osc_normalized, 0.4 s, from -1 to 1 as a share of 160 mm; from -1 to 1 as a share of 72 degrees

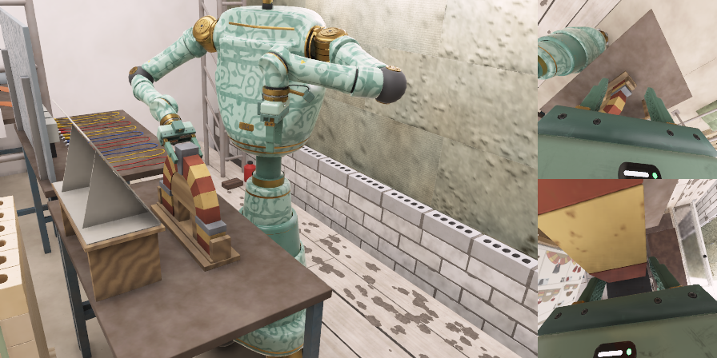R 380 -56 272, 34 77 -53, -92 40 0, 73. L 379 260 384, 1 0 -100, 96 28 1, 65. Base. Camera 1362 877 800, -77 -49 -41, -55 84 2

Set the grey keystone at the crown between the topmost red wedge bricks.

[-0.072, -0.156, 0.099, 0.000, 0.000, 0.000, -0.33, 0.000, 0.000, 0.000, 0.000, 0.000, 0.000, -0.18, 0.000, 0.000, 0.000]
